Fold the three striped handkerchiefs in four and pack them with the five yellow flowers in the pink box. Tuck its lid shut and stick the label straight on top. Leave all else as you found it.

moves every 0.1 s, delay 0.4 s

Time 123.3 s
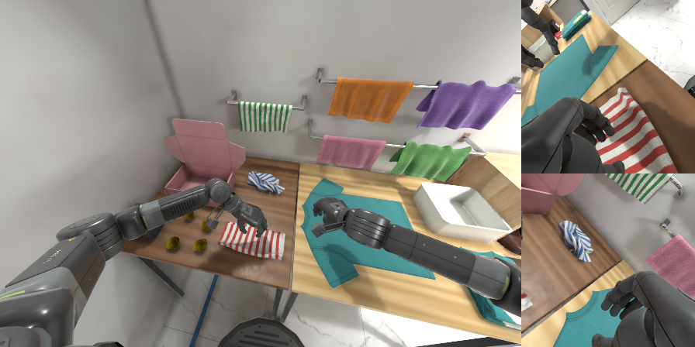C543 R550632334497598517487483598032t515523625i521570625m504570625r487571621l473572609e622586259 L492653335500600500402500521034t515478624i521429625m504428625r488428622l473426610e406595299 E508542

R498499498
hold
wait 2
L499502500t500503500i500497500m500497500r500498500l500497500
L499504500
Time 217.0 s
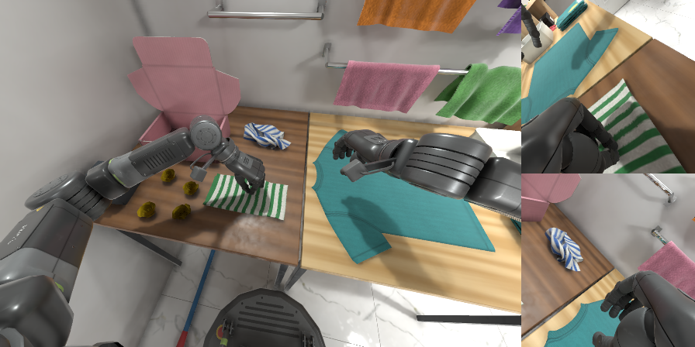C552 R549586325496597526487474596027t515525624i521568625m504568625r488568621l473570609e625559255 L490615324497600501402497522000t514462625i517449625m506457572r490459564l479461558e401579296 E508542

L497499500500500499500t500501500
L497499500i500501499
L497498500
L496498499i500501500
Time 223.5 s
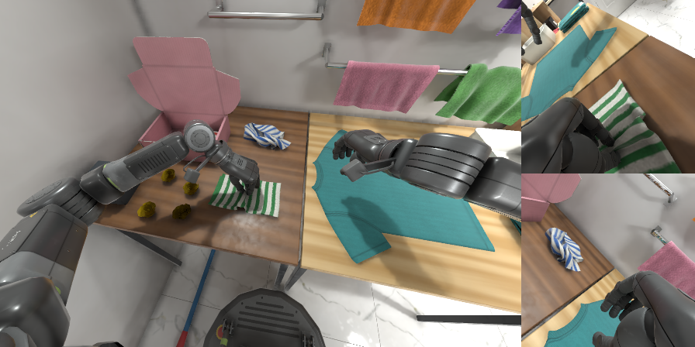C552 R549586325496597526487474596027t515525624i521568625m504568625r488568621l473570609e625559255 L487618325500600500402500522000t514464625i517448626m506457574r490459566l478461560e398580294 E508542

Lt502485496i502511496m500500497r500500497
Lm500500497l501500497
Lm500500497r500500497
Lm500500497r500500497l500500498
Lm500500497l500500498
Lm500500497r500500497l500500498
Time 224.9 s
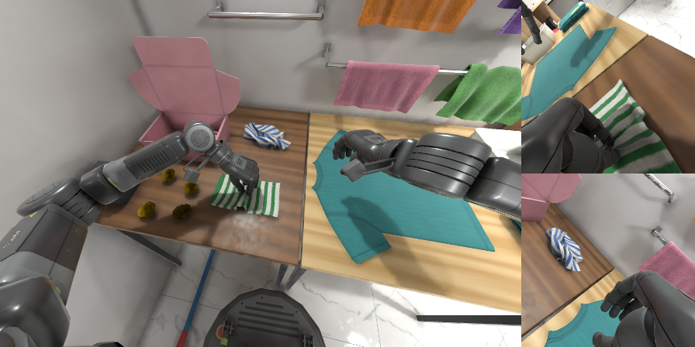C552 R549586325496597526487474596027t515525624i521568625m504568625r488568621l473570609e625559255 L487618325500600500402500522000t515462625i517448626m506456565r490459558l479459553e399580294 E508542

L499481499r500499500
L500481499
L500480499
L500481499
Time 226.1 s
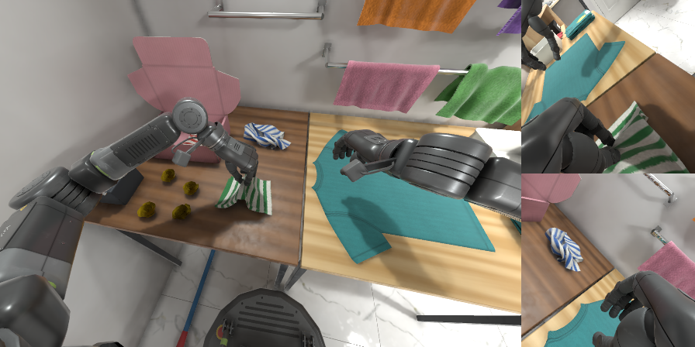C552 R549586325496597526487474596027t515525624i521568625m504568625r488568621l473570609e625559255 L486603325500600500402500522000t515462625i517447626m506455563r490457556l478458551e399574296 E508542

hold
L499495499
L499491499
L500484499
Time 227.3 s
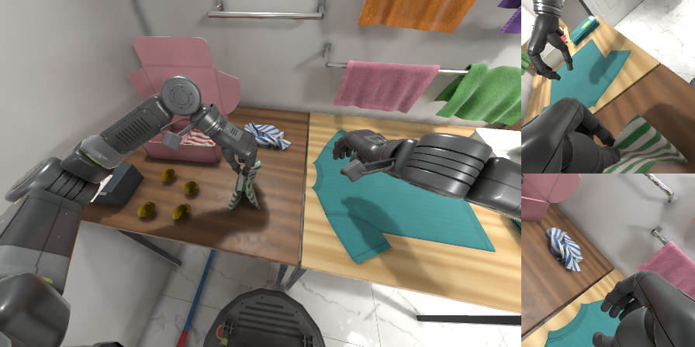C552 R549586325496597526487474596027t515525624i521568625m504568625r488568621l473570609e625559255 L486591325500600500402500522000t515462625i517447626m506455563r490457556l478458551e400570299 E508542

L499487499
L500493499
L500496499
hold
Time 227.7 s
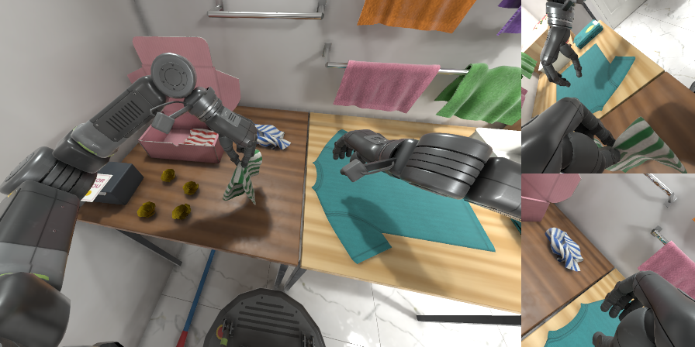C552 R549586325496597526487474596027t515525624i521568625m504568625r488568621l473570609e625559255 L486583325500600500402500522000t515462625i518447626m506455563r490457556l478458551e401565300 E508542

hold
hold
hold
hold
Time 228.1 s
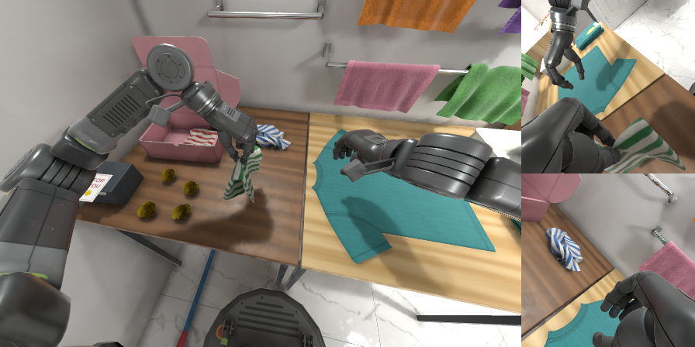C552 R549586325496597526487474596027t515525624i521568625m504568625r488568621l473570609e625559255 L486580325500600500402500522000t515462625i517447626m506455563r490457556l478458551e401564301 E508542

hold
hold
hold
hold
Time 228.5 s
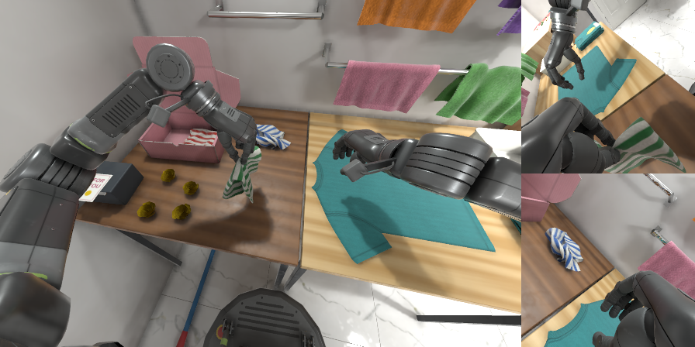C552 R549586325496597526487474596027t515525624i521568625m504568625r488568621l473570609e625559255 L486580325500600500402500522000t515462625i518447626m506455563r490457556l478458551e401564301 E508542

L497497499500497500500
L494495498500493500500
L490493498500489499500
L488491497501486499500
L485490498501484499500
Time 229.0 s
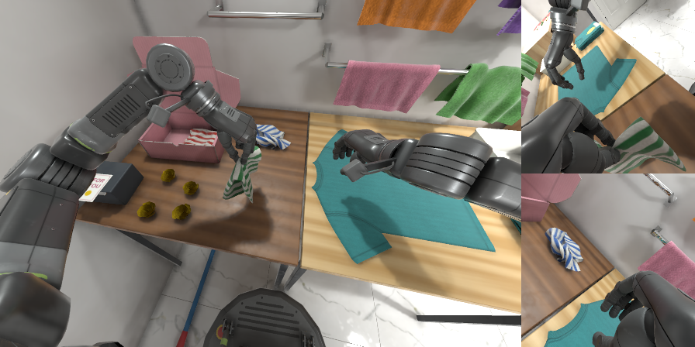C552 R549586325496597526487474596027t515525624i521568625m504568625r488568621l473570609e625559255 L486580325500600500402500522000t515462625i518447626m506455563r490457556l478458551e401564301 E508542

L484490498501483499500
L483491499500483499500
L483491500500483499500
L483491501500483499500
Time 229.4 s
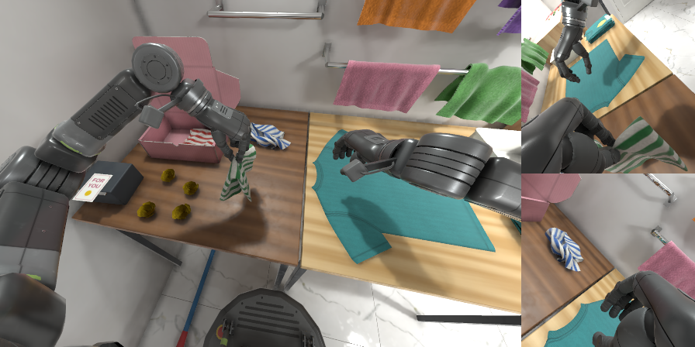C552 R549586325496597526487474596027t515525624i521568625m504568625r488568621l473570609e625559255 L483578324501600500400501509000t515462625i518447626m506455563r490457556l478458551e397563298 E508542

L483492501500483499500
L482493501500482498500
L481493502501482499500
L481494502501482499500
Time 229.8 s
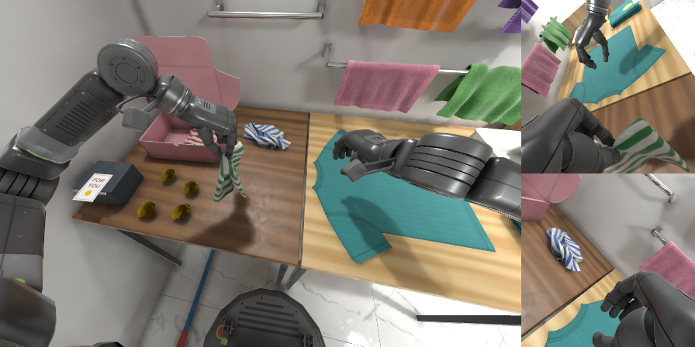C552 R549586325496597526487474596027t515525624i521568625m504568625r488568621l473570609e625559255 L477575325502600501401502485000t515462625i518447626m506455563r490457556l478458551e389561293 E508542

L481495503501483499500
L481497503500483499500
L481498504500483500500
L481498506501483500500
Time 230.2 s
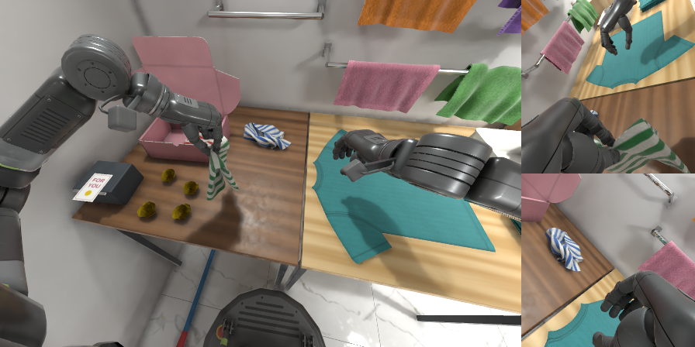C552 R549586325496597526487474596027t515525624i521568625m504568625r488568621l473570609e626559255 L470572326504600502408504462000t515462625i518447626m506455563r490457556l478458551e382559286 E508542

L480497508501482500500
L479497509501482500500e491493487
L479498511501483500500
L479498513501483500500
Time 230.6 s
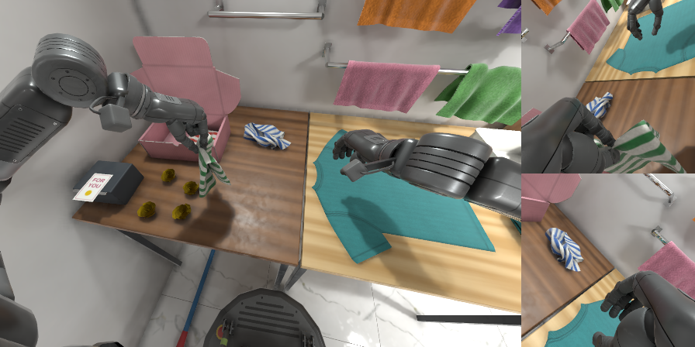C552 R549586325496597526487474596027t515525624i521568625m504568625r488568621l473570609e626559255 L462571327504600503419505441000t514462625i518447626m506455563r490457556l478458551e377557280 E508542

L479499515501482499500
L479498516501482499500
L478498517501483500500
L478498519500483500500
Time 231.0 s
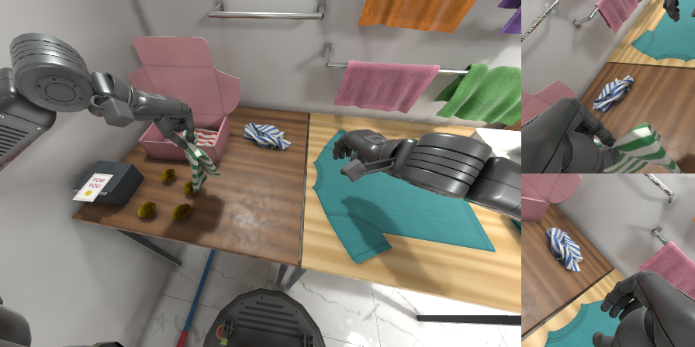C552 R549586325496597526487474596027t515525624i521568625m504568625r488568621l473570609e626559255 L454571332503600505436506424000t514462625i518448626m506455563r490457556l478458551e374555275 E508542

L478499520501483500500
L479499520501483500500
L480499518501484500500
L484498515501487500500
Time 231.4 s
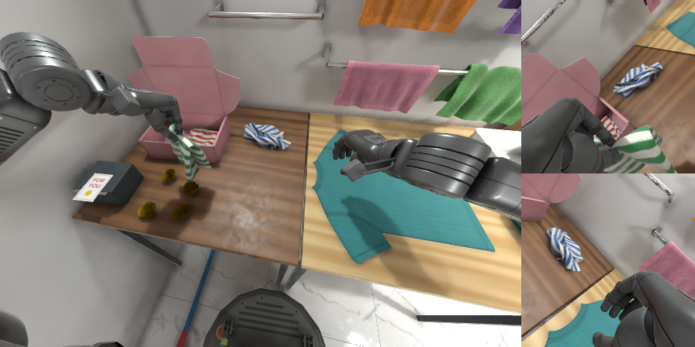C552 R549586325496597526487474596027t515525624i521568625m504568625r488568621l473570609e626559255 L446571338503600507456508411000t514462625i518448626m506455563r490457556l478458551e373554273 E508542

L488499511501491500500
L494499506500495500500
L498499502500498501500
hold
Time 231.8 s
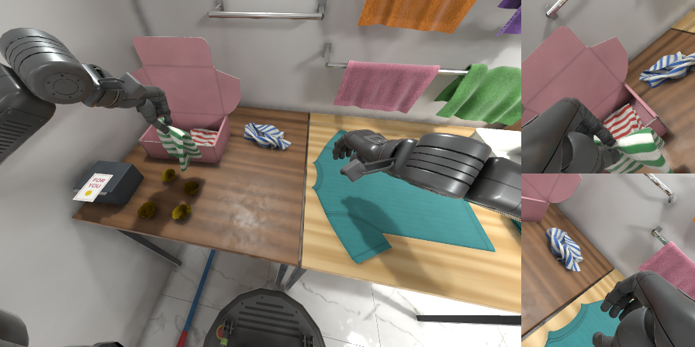C552 R549586325496597526487474596027t515525624i521568625m504568625r488568621l473570609e626559255 L437571347502600508478508403000t514462625i518448626m506455563r490457556l478458551e373555274 E508542

hold
hold
hold
hold
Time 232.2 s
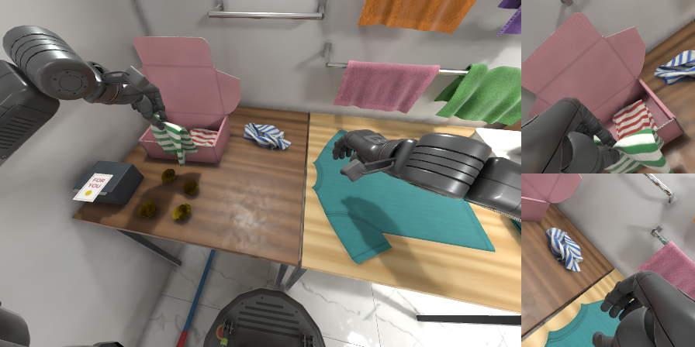C552 R549586325496597526487474596027t515525624i521568625m504568625r488568621l473570609e626559255 L434571350501600508486508401000t514462625i518448626m506455563r490457556l478458551e374555275 E508542

L501498499
hold
hold
hold
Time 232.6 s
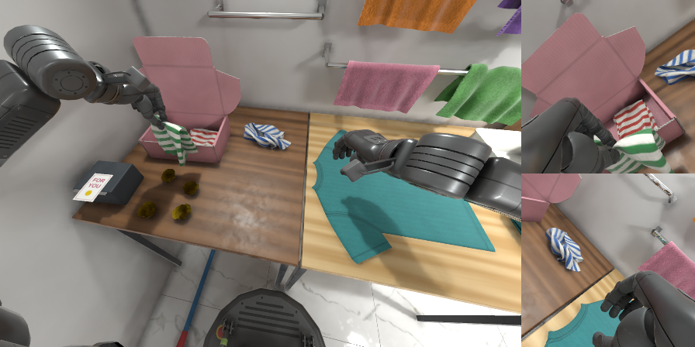C552 R549586325496597526487474596027t515525624i521568625m504568625r488568621l473570609e626559255 L434571350501600509486509401000t514462625i518448626m506455563r490457556l478458551e374555275 E508542

hold
L501500502
L501501506
L501503511
L502505515500500499500
L502507517
L502507518
L502507517
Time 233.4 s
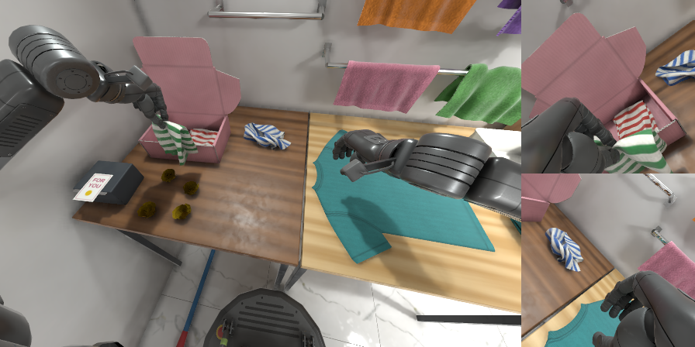C552 R549586325496597526487474596027t515525624i521568625m504568625r488568621l473570609e626559255 L434571352501600509486509401000t514462625i518448626m506455563r490457556l478458551e374555276 E508542

L502508517
L502509516e506501508
L502510515
L501509514
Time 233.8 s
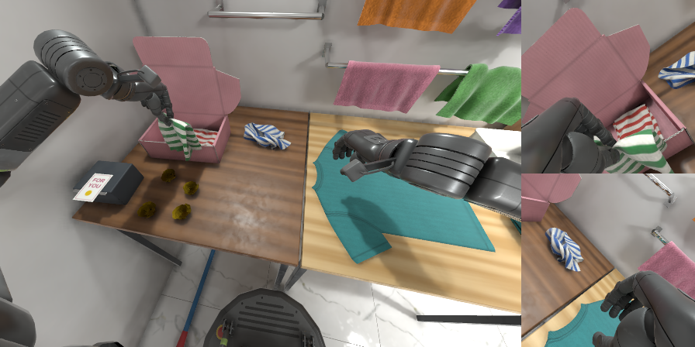C552 R549586325496597526487474596027t515525624i521568625m504568625r488568621l473570609e626559255 L435574359502600508486508401000t514462625i518448626m506455563r490457556l478458551e377557279 E508542

L502510514
L501511513
L502512512
L502514512
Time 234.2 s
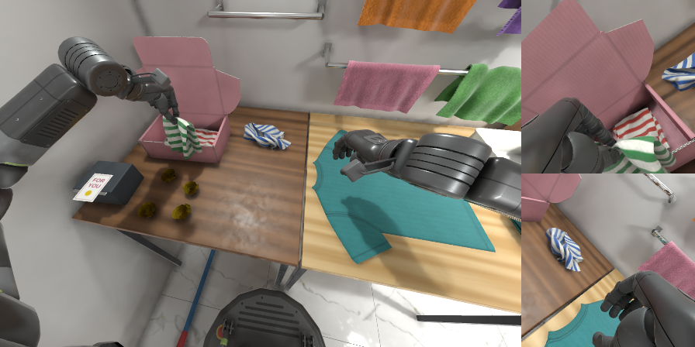C552 R549586325496597526487474596027t515525624i521568625m504568625r488568621l473570609e626559255 L436578366502600508486508401000t514462625i518448626m506455563r490457556l478458551e379558283 E508542

L502514512
L502515511
L502515510
L502516510
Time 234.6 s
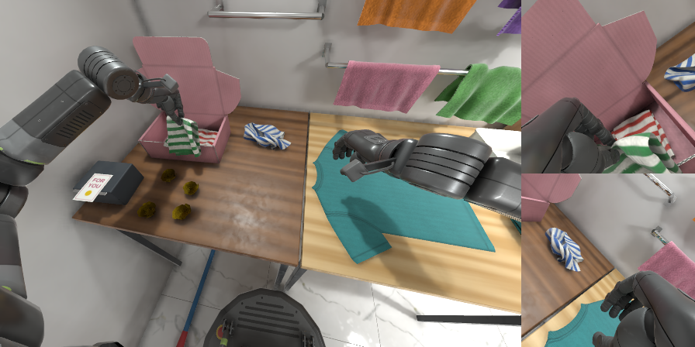C552 R549586325496597526487474596027t515525624i521568625m504568625r488568621l473570609e626559255 L436583371502600508486508401000t514462625i518448626m506455563r490457556l478458551e382560285 E508542

L502516510
L502516511
L502516510
L501517510501500500500
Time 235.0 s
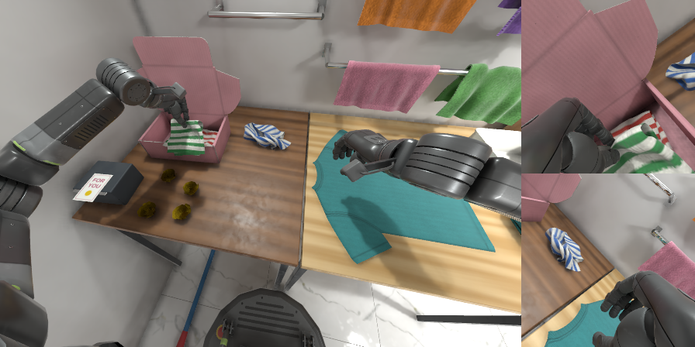C552 R549586325496597526487474596027t515525624i521568625m504568625r488568621l473570609e626559255 L437590376502600508486508401000t514462625i518448626m506455563r490457556l478458551e384562287 E508542

L501517509503500500500
L501517509
L502517508504500499500
L502515509504500499500
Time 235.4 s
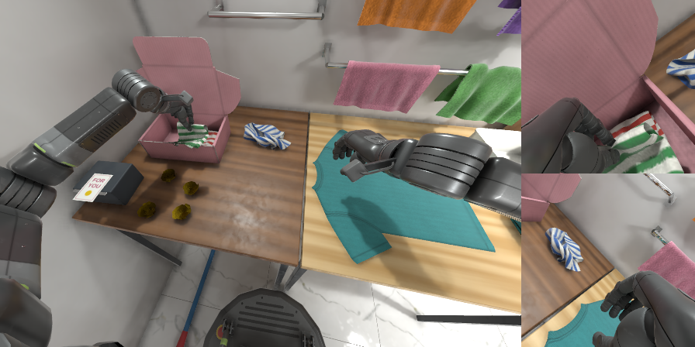C552 R549586325496597526487474596027t515525624i521568625m504568625r488568621l473570609e626559255 L438597380502600508486508401000t514462625i518448626m506455563r490457556l478458551e387565289 E508542

L501515509504500499500
L502512511506500499500
L502511512509500499500
L503509513512500499500e501508498
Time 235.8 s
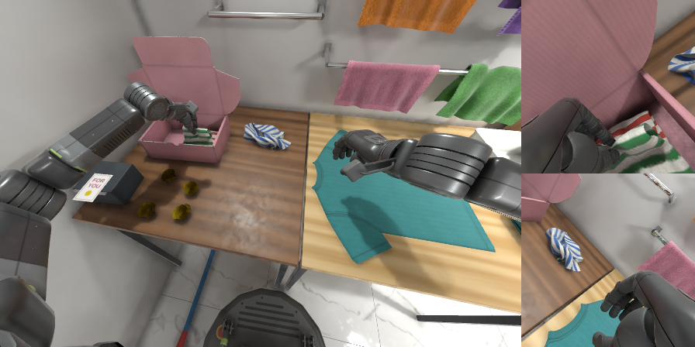C552 R549586325496597526487474596027t515525624i521568625m504568625r488568621l473570609e626559254 L438604384503599512486513402000t514462625i518448626m506455563r490457556l478458551e388568290 E508542

L502508513512500499500
L501505511510500499500
L502503508507500499500
L501501504504500499500
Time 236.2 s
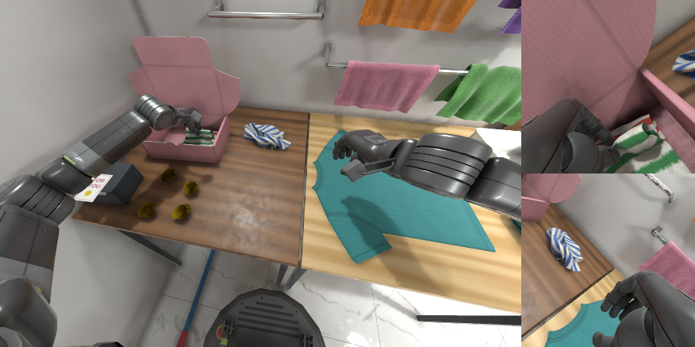C552 R549586325496597526487474596027t515525624i521568625m504568625r488568621l473570609e626559254 L439609389504598521486522403000t514462625i518448626m506455563r490457556l478458551e390572290 E508542

hold
hold
L500498499
hold
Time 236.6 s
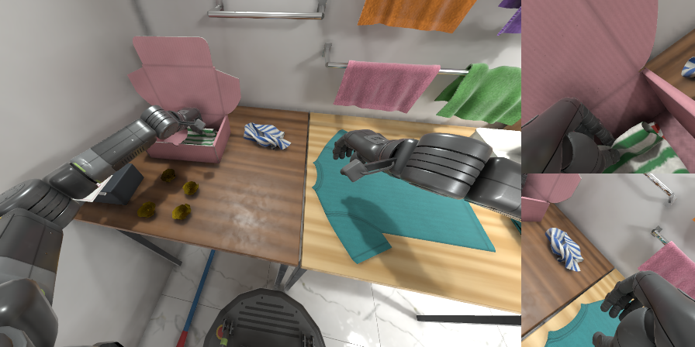C552 R549586325496597526487474596027t515525624i521568625m504568625r488568621l473570609e626559254 L440612394505594533486533407000t514462625i518448626m506455563r490457556l478458551e390575289 E508542

hold
hold
L500498500
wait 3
L500499499502499500500
L500499500503499500500
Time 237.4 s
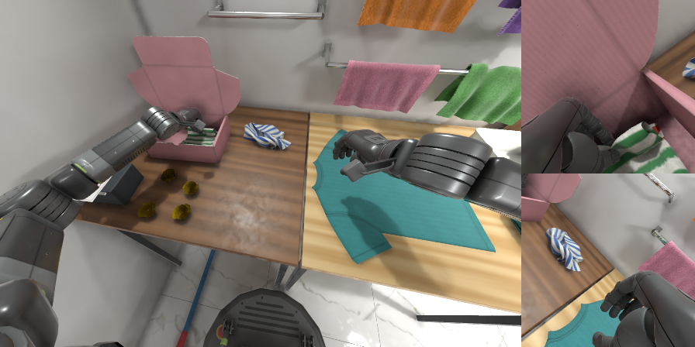C552 R549586325496597526487474596027t515525624i521568625m504568625r488568621l473570609e626559255 L439612395506594533487534407000t514462625i518448626m506455563r490457556l478458551e390575289 E508542

L500499501505500500500
L500499501506500500500
L501500501507500499500
L501500501507500499500
L501500501506500500500
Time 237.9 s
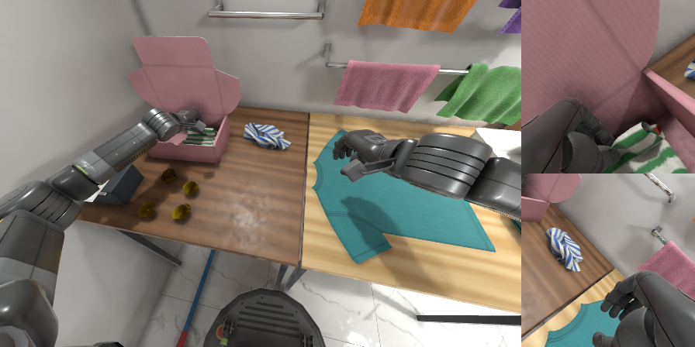C552 R549586325496597526487474596027t515525624i521568625m504568625r488568621l473570609e626559255 L439612395505593536487536408000t514462625i518448626m506455563r490457556l478458551e390576289 E508542

L500499500504500500500
L501499500503500500500
hold
hold
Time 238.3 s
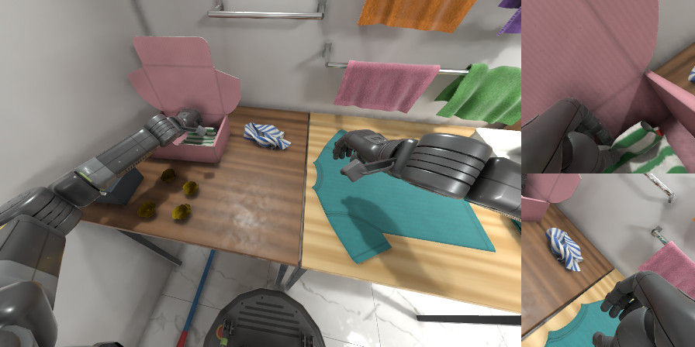C552 R549586325496597526487474596027t515525624i521568625m504568625r488568621l473570609e626559255 L440612396506590544488545411000t514462625i518448626m506455563r490457556l478458551e390579287 E508542

hold
L500498499t502487496
L500498498t501492497i500507498m500500502r500501502l501501501
L499496498t501501498i499497499m500501506r500504504l501501502
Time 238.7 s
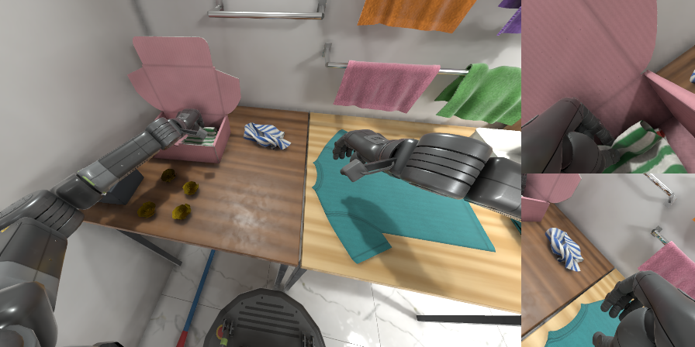C552 R549586325496597526487474596027t515525624i521568625m504568625r488568621l473570609e626559255 L440612397506588547488547413000t514462625i518448626m506455563r490457556l478458551e390580286 E508542

L499496497t501507499i498491499m500503509r500502508l501502507
L500495498499500500500t501508499i498489499m500501509r500501507
L500496497t501507500m500501504
L500496498t500503501m500499502r500500502l500500502
L500497498i500499501m500499501
Lt500499500r500500501
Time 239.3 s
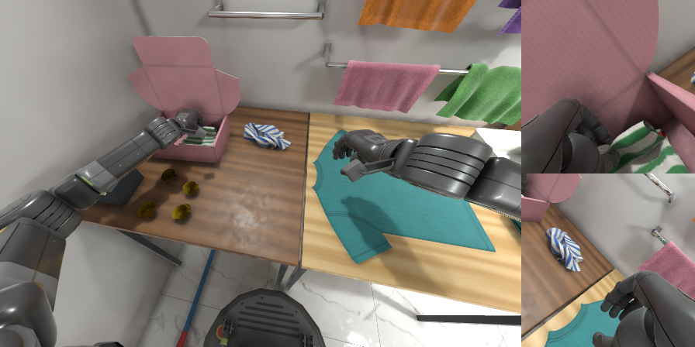C552 R549586325496597526487474596027t515525624i521568625m504568625r488568621l473570609e626559255 L439611396506588547488547413000t515465624i516443625m506457570r490460562l479460556e390580286 E508542

hold
L500498499
hold
hold
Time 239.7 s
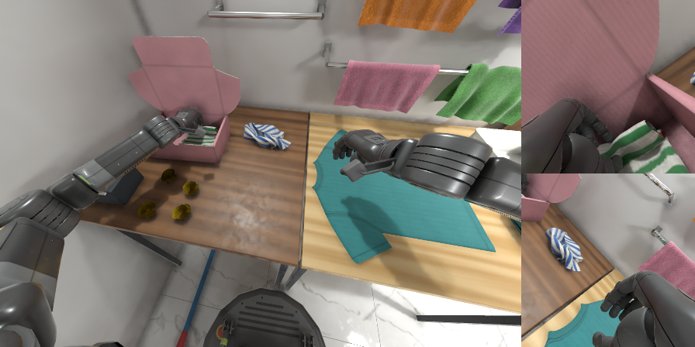C552 R549586325496597526487474596027t515525624i521568625m504568625r488568621l473570609e626559255 L439610396506589546488547412008t515470625i515437625m506457574r490460566l479460559e389579286 E508542

hold
L500493498499500500500
L500487497498500500500
L500478495497500500500
L500474492495501500500
L500470490495501500500
L500470489495502501500e493481501
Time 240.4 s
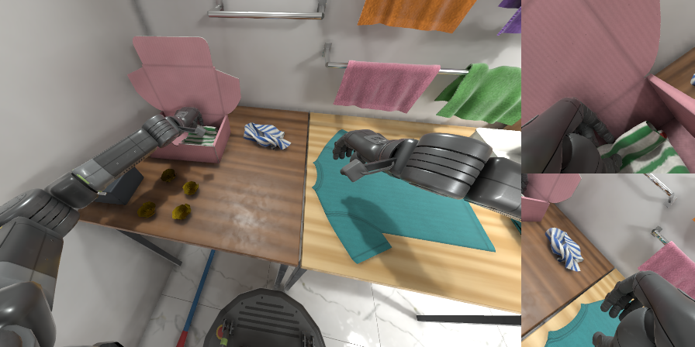C552 R549586325496597526487474596027t515525624i521568625m504568625r488568621l473570609e626559254 L439609395506589545488546412007t515469624i515437626m506456574r490460566l479460559e389579286 E508542

L501470487496502501500e493482500
L501470485496502501500e493483499
L502470483496502500500
L503471482496503500500
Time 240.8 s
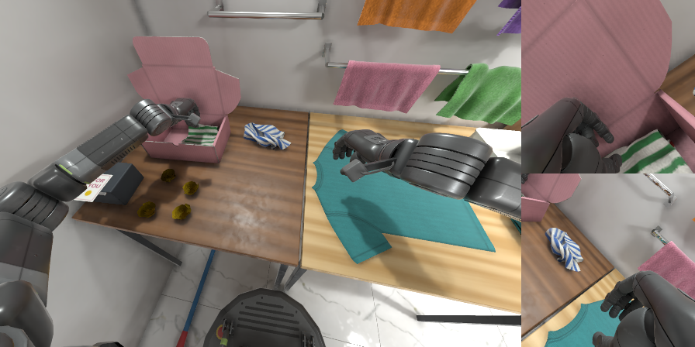C552 R549586325496597526487474596027t515525624i521568625m504568625r488568621l473570609e626559255 L439599392506591540487541410007t515469624i515437626m506456574r490460566l479460559e387574287 E508542

L503473482497503501500
L504475482497502501500
L503481484497502501500
L502485487
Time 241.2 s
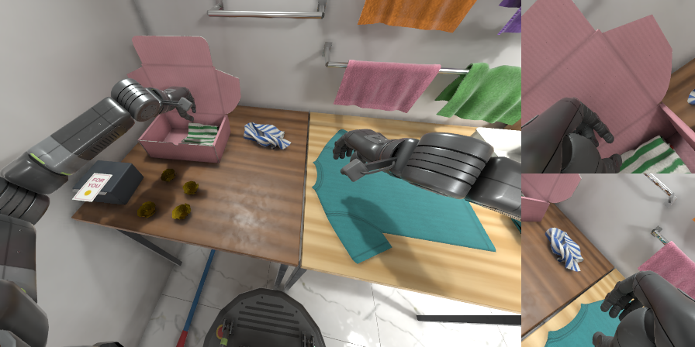C553 R549586325496597526487474596027t515525624i521568625m504568625r488568621l473570609e626559254 L440588386507593535484536408007t515469624i515437626m506456574r490460566l479460559e384567286 E508542

L501492492
hold
hold
hold
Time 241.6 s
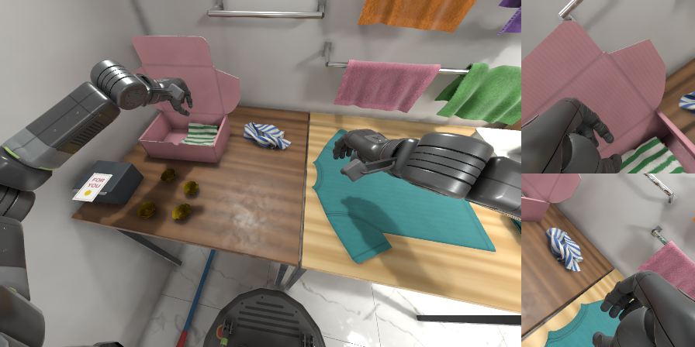C553 R549586325496597526487474596027t515525624i521568625m504568625r488568621l473570609e626559255 L441579380507595531480532407007t515469624i515437626m506456574r490460566l479460559e382563285 E508542

Rt500499501i500502501
Rt500491502i499511502m500492494r500495498l500499500
Rt500478502i497525502m501481478r501479485l503487495
Rt500469499i495530499m502479463r502473467l506472480
Rt500472497i495525496m501488461r502480457l506471461
Rm501495473r501493466l502484459
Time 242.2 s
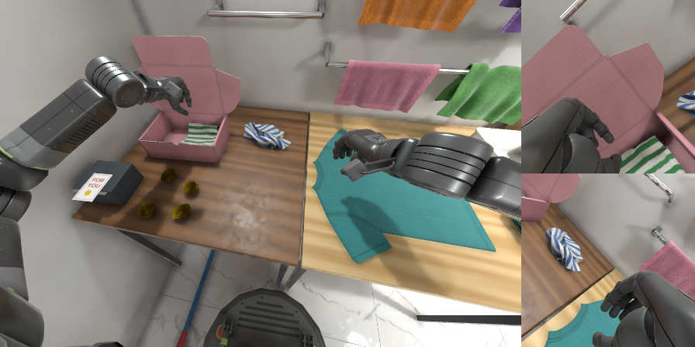C553 R549586325496597526487474596027t515525624i521568625m504568625r488568621l473570609e626559255 L441578379507595531480532407007t515469624i515437626m506456574r490460566l479460559e382562284 E508542

Ri499506498m501498489r501499482l501496475
Rm500499495l500501489
Rr500500498l500501497
Rm500500498r500501496l500501497
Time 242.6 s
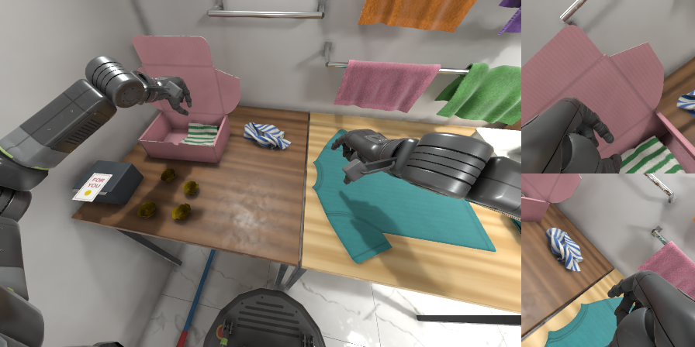C553 R549586325496597526487474596062t515495625i516600626m506545588r490540588l478541588e626559255 L441578379507595531480532407007t515469624i515437626m506456574r490460566l479460559e382562284 E508542

R499499503t500505501i500489502 L501498497499501500500
R496499509499500500500t500510501i500483502r500500497 L502497495
R492500517498500499500t500512501i500485501 L504496491499503500500
R488501525497500499500t500513500i500489500 L506495488499504500500
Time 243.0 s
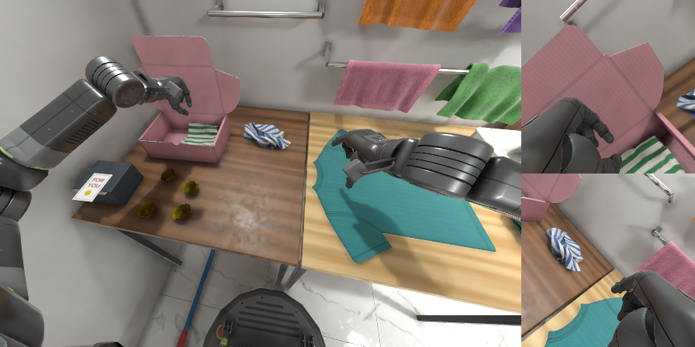C553 R549586325496597526487474596071t515488623i515606624m506544575r490540570l479538561e626559255 L441578379507595531480532407007t515469624i515437626m506456574r490460566l479460559e382562284 E508542

R485502531497500499500t500512500i500489500 L507494485498505500500
R484502534497500500500t500512500i500489500 L508494483498505501500
R485504534497500499500t500512500i500489500 L509494483497506501500
R485505534496500499500t500511500i500495500e476498526 L509495483497506501500
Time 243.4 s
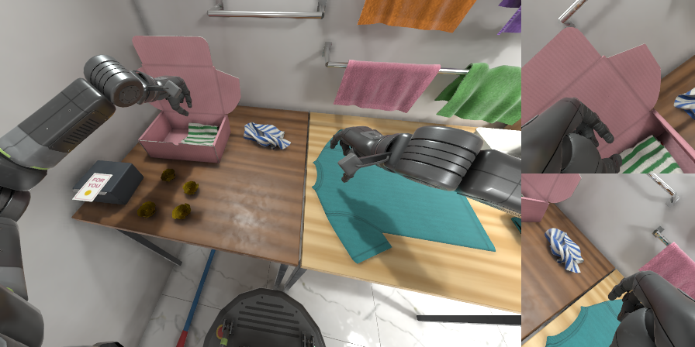C553 R548586328496597524487475596054t515498624i515590626m506543574r490540566l479539560e623559258 L442578377507595530478531407007t515469624i515437626m506456574r490460566l479460559e381562284 E508542

R485505534496500499500t500510500i500495500e475497525 L509495484497506501500
R485505534497501500500t500501500i500495499r500500499e475498523 L509495484498506501500
R486508533497501500500t500499500i500497500r499500500 L509496484498506501500
R487509533497500499500t500499500i499500500r499500500 L509496484498507500500
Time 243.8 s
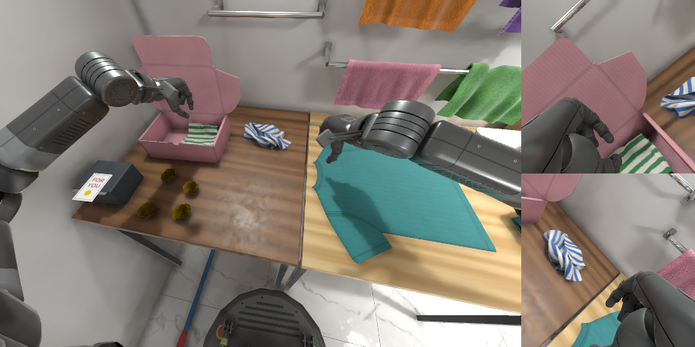C553 R542588341497598519486481597032t515512624i515577626m506543574r490540566l479539560e615560269 L445576371508596526472528408007t515469624i515437626m506456574r490460566l479460559e380560283 E508542

R487511532496500499500t500505499i500497499m500500499r500500499 L509496485498507500500
R487513532496500499500t500502500i499500500m500501500r501500500 L510495485498508500500
R487515531496500500500t500502500i500498500m500501500 L510496486499508501500
R489517530497500500500t500505499i500494499m500500499r500500499l501501499 L509496487499507501500
